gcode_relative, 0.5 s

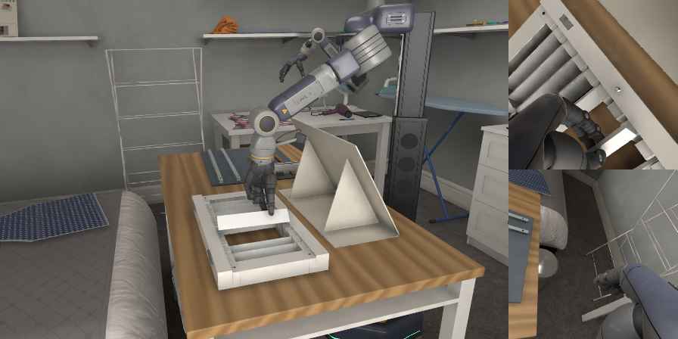R 398 -380 328, 0 0 -100, 100 0 0, 96, tips 15 -12 123, 21 106 124, 4 106 125, -13 107 122, -28 104 102. L 258 631 80, -27 50 -82, -45 69 57, 2, tips 15 -38 124, 23 -55 125, 7 -54 125, -10 -43 56, -22 -42 51. Base. Camera 32 1495 490, 28 -91 -31, -96 -29 -2

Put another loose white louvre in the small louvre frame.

T2 G91 G1 X-2.1 Y3.3 Z-4.0 A-0.9 B-2.7 C-1.7 S0.0
